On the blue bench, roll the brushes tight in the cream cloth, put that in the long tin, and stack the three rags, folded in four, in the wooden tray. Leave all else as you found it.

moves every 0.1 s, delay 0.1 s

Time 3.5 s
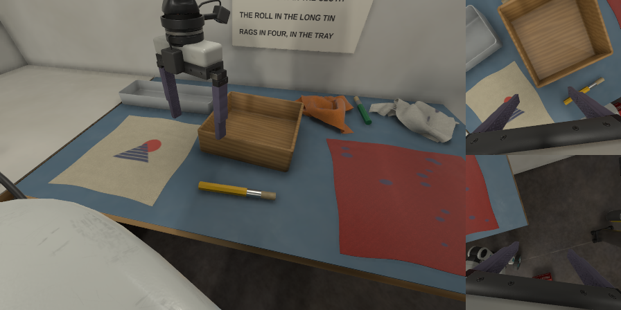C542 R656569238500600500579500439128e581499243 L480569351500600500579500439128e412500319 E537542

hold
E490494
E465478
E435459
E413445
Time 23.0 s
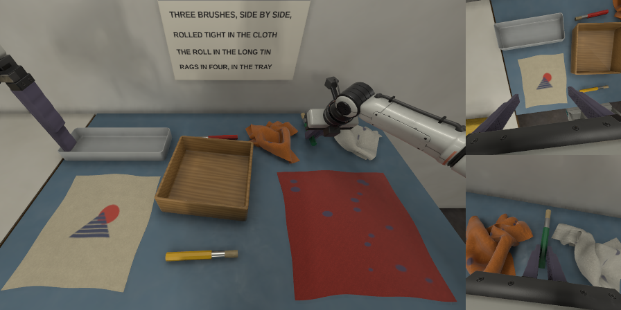C548 R569625384501587550600499500017e604561285 L411568316500600500600500499128e376498249 E500548

R500481493500500500497
R500486492500499500497
R500490491500499500497
R499493491499499500497
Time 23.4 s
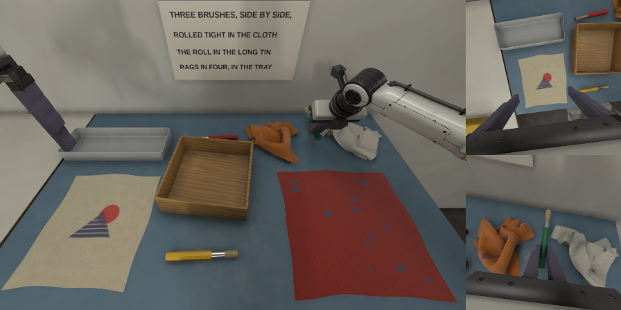C548 R569616380501587550600499501017e608557282 L411568316500600500600500499128e376498249 E500548

R498494491499499500497
R498494490499498500497
R497494490499497499497
R497495490499497499497
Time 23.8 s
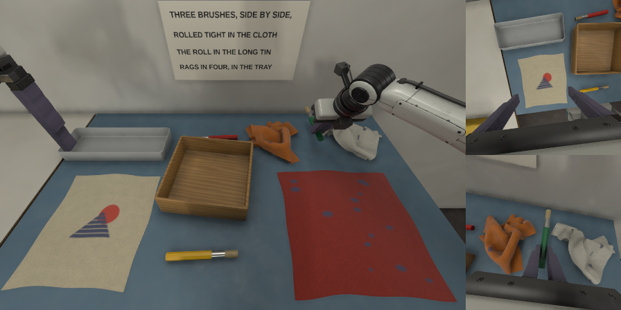C548 R568613377500587549600499503017e610556281 L411568316500600500600500499128e376498249 E500548

R497495490499496499497
R496495489498495500497
R495495489498495500497
R495495489498494499497
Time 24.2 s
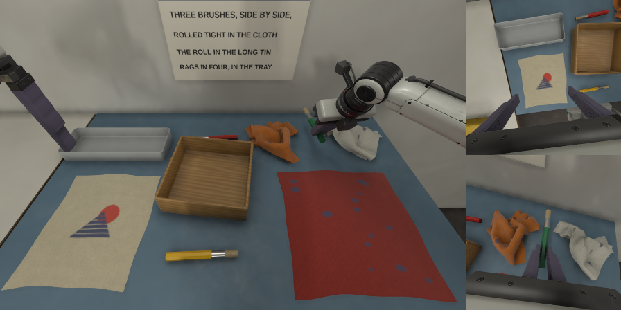C548 R566611372498588547600498509017e612555279 L411568316500600500600500499128e376498249 E500548

R494495489498494499497
R493495489498493499497
R493495488498492499497e504494498
R493496488498492499497e505493497
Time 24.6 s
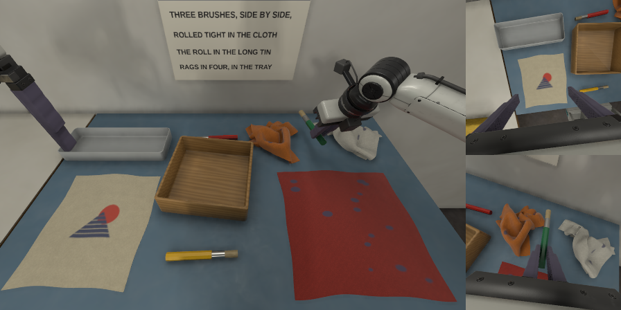C548 R564609367495589544598497519017e614554278 L411568316500600500600500499128e376498249 E500548

R493496488498492499497
R492496488497491499497
R491496487497490499497
R491497487498489500497
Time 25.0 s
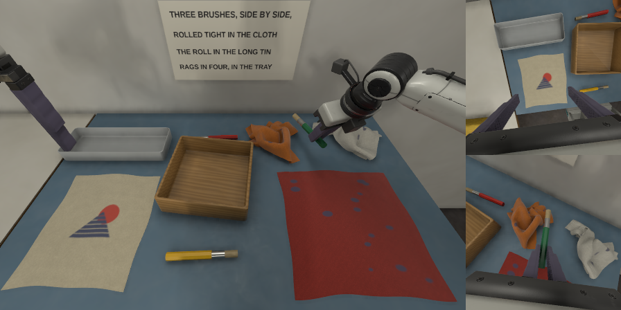C548 R560607362491591540595496532017e615552277 L411568316500600500600500499128e376498249 E500548

R491497487498489500497
R490497486498489499497
R489497486498488499497
R489498486498488500497
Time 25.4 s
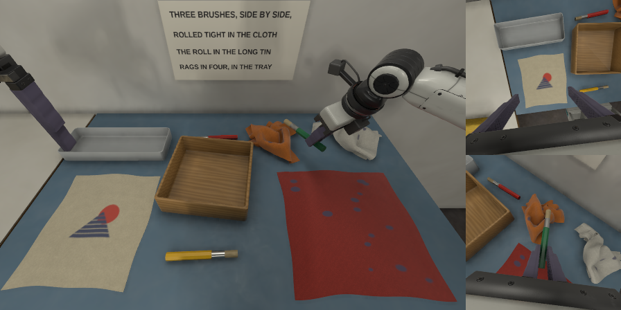C548 R556605356485592536588496547017e616551276 L411568316500600500600500499128e376498249 E500548

R489498486498487501497
R488498485498486501497
R488498485498486500497
R488498484498486500497
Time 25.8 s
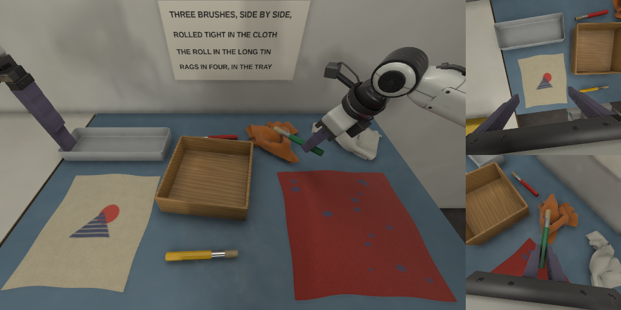C548 R551604349478593529576498564017e617551275 L411568316500600500600500499128e376498249 E500548

R487498485499486501497
R487498485499485502497
R486498484499485503497
R485498483500485503497
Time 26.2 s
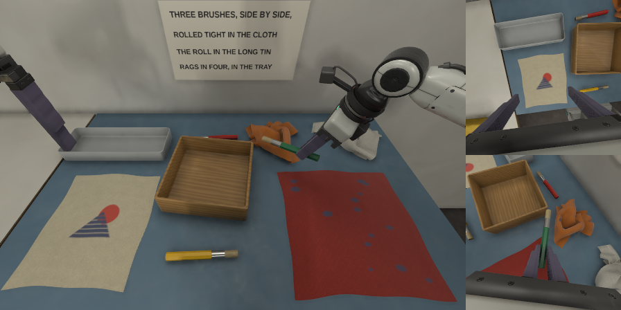C548 R545603342471593521560500580017e617551275 L411568316500600500600500499128e376498249 E500548

R485499483500484503497
R485499483500484503497
R484499483500483503497
R484499482501483504497
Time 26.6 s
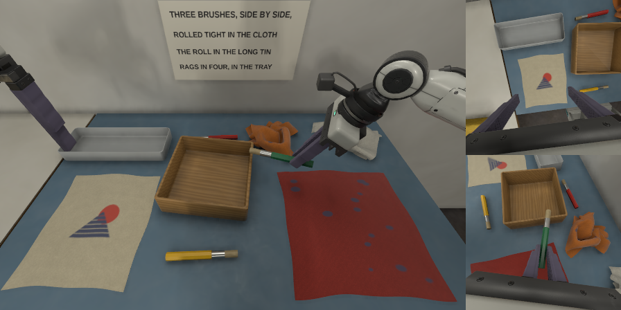C548 R538603335463592513539502592017e617552275 L411568316500600500600500499128e376498249 E500548

R484500482502484505497e501502498
R484500482502484505497e502500498
R483500482502483506497e500504499
R487500486502487505497
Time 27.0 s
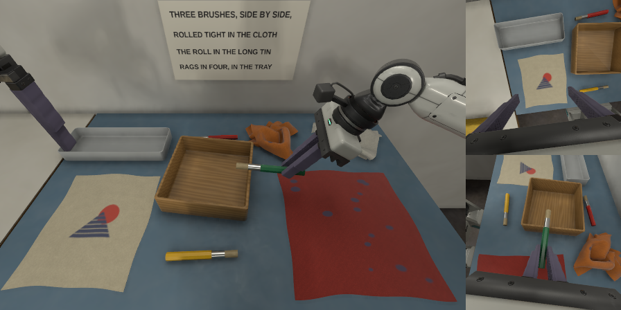C548 R531602327454589505514502599017e618553274 L411568316500600500600500499128e376498249 E500548

R494500493501494502497
hold
hold
hold
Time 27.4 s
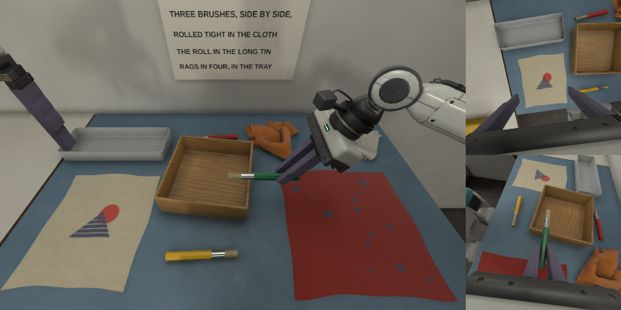C548 R527602323450587501501500600017e617554274 L411567316500600500600500499128e376498249 E500548

B500500496
R500500500500500500497 B500500484
R500500500500500500497 B500500467
R502500500500500500497 L501500501 B500500452
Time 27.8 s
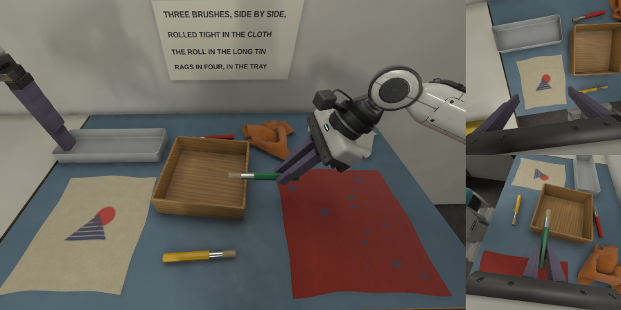C548 R527602323450587501502500600017e617554276 L411567316500600500600500499128e376498248 E500548

R502500500500500501497 L502500501 B500500441
R501500500500500501497 B500500436
R500500499500500500497 B500500437
R500499499500500500497 B500500442
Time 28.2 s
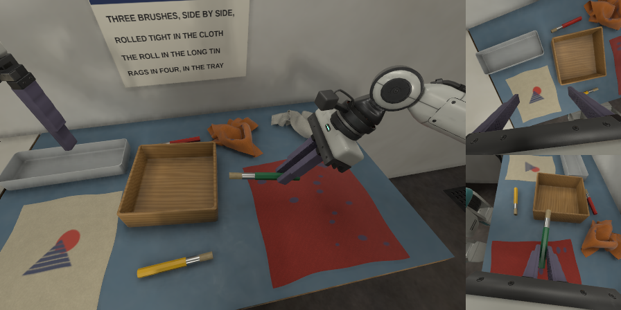C548 R528602323450586501502500600017e618554273 L411567316500600500600500499128e376498250 E500548

R500500500500500500497 B500500452
R499500500500500500497 B500500466
R499500500500500500497 B500500482
R498500500500500499497 L498500499
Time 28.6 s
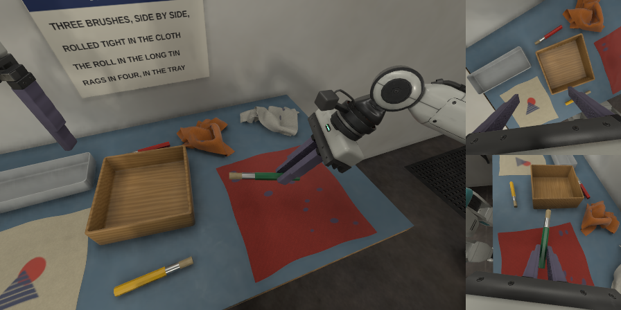C548 R528602323450586501502500600017e617554274 L411567316500600500600500499128e376498249 E500548

R499500500500500499497
R499500500500500500497
R500500501500500500497
R501500500500500500497
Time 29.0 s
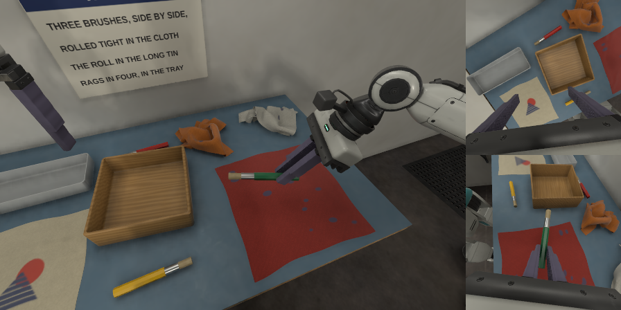C548 R527602323450587501502500600017e618554274 L411567316500600500600500499128e376498249 E500548

R500500500500500500497
R500500500500500500497
R500500500500500500497
R500499500500500500497
R500500500500500500497
R500500500500500500497 L499500500
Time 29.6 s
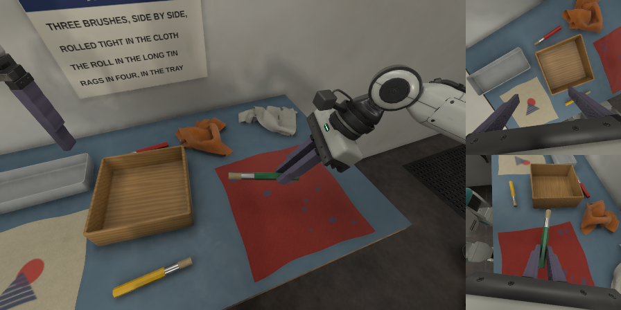C548 R527602323450587501502500600017e617554274 L411567316500600500600500499128e376498249 E500548

R500500500500500500497 L496499501
R500500500500500500497 L491499502502499499500
R500500500500500500497 L485498503503498498500e494505490
R500500500500500500497 L479498503503497498500e493506488
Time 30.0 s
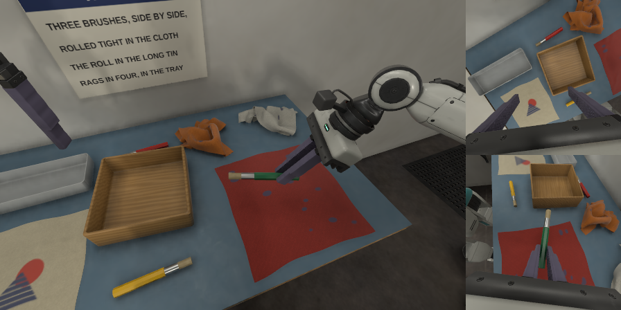C548 R527602323450587501502500600017e617554274 L408567316501600502600499500128e375499248 E500548

R500500500500500500497 L475498504504497497500e491509485
R500500500500500500497 L471500503505497497500e489513483
R500500500500500500497 L467502502505497496500e487517481
R500500500500500500497 L464505502505497495500e487521481
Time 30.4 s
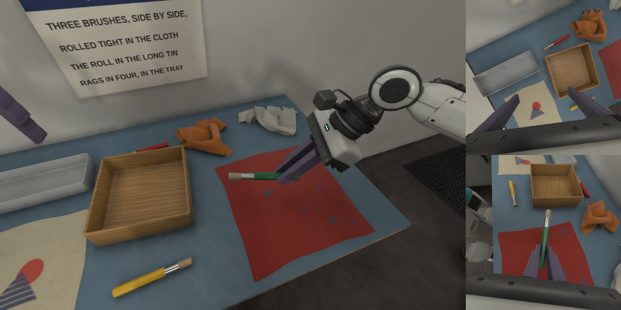C548 R527602323450587501502500600017e617554274 L396567318506599508600494505128e371503241 E500548

R500500500500500500497 L463509501506498495500e487526482
R500500500500500500497 L465514501506499495500e488529483
R500499500500500500497 L468520501505499494500e489532486
R500500500500500500497 L472526502505501494500e491534489
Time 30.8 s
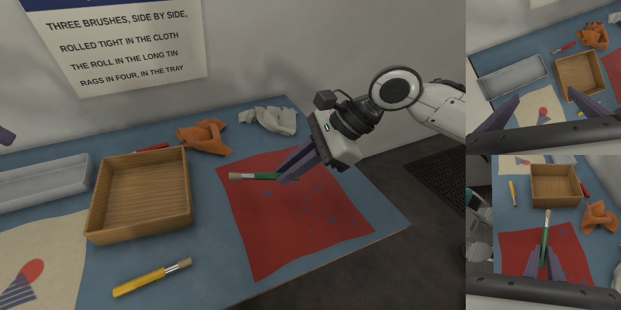C548 R528602323450587501502500600017e617554274 L380571319515597518598484506128e365515233 E500548

R500500500500500500497 L478531505505503494500
R500500500500500500497 L487536508505505493500e494543501
R500500500500500500497 L496539512504507494500
R499501500500500500497 L506541517504510495500e501542514
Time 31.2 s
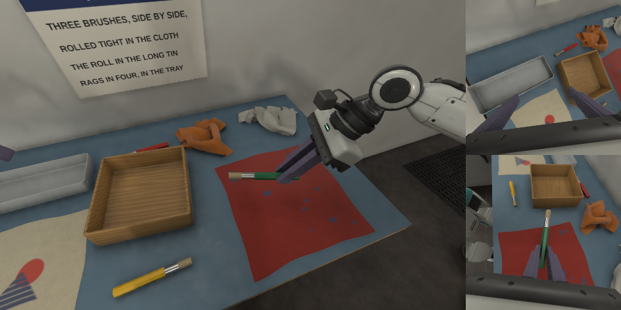C548 R528602323450587501502500600017e618554274 L372586322527593524596472498128e361533231 E500548

R500500500500500500497 L515542521504512495500e504532519
R500500500500500500497 L523537526505514497500e507531525
R500500500500500500497 L531534529505516498500e511531531
R500500500500500500497 L537530532505518500500e514525536
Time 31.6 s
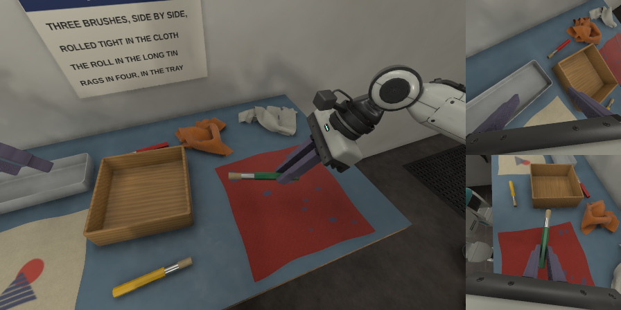C548 R527602323450587501502500600017e617555274 L382606333540589522590466474128e365554244 E500548

R500500500500500500497 L541524534506520502500e516518539
R501500500500500500497 L543517535506520503500e518511540
R500500500500500500497 L543510534506520505500e520506540
R500500500500500500497 L542505532506520507500e521501539
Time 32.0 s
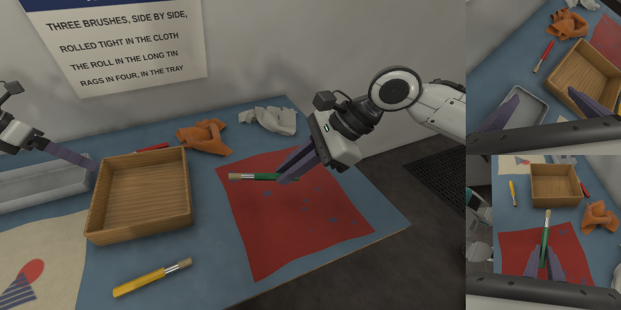C548 R528602323450587501502500600017e617554274 L399614347543589517580472447128e371559258 E500548

R500500500500500500497 L539501530507520508500e520495535
R500499500500500500497 L535496529507519508500e521491533
R500499500500500501497 L531492526507518509500e521490530
R500500500500500501497 L526491524506516510500e520488525
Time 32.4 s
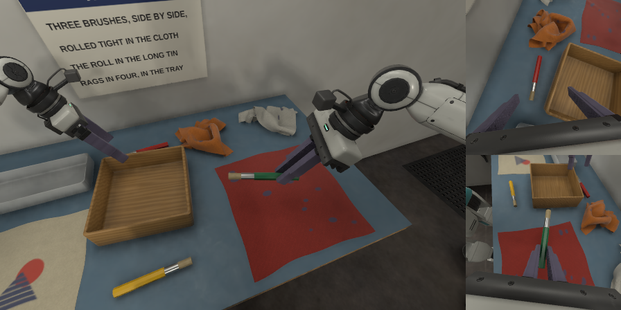C548 R527602323450587501502500600017e617554274 L416613360536592514562487423128e381557275 E500548

R500500500500500500497 L522490521506514509500e517486521
R500500500500500500497 L518489518505512508500e516487518
R500500500500500500497 L514490515504510507500e515490515
R500500500500500500497 L510491512504508506500e511490512
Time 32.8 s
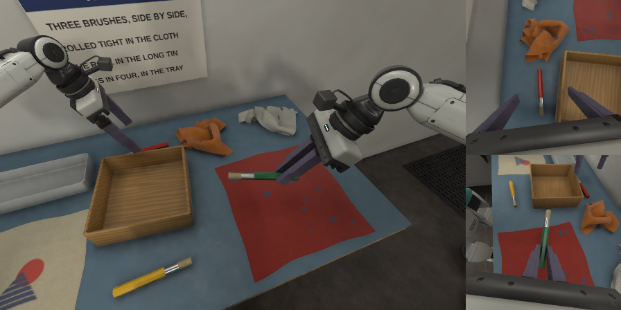C548 R527602323450587501502500600017e618554274 L425609369527595515545501411128e389552285 E500548

R500500500500500500497 L507493509503506505500e507490507
R500500500500500500497 L504495505502503503500e504495504
R500500500500500500497 L502498502501501501500
R500500500500500500497
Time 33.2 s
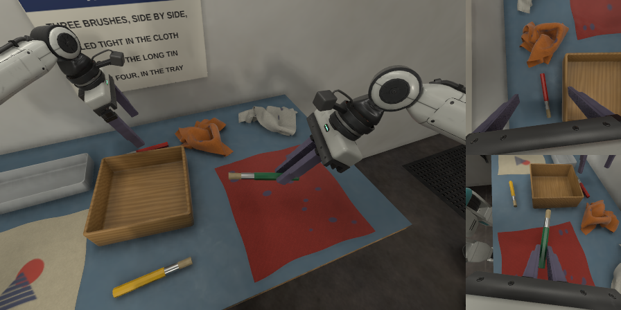C548 R527602323450587501502500600017e617554274 L428606372522596516538507408128e393548289 E500548

R500500500500500500497
R500500500500500500497
R500500500500500500497 L500500500500500500478
R500500500500500500497 L501503501499500500500
R500500500500500500497 L502509502497499499460
R500500500500500500497 L503513502496499498460
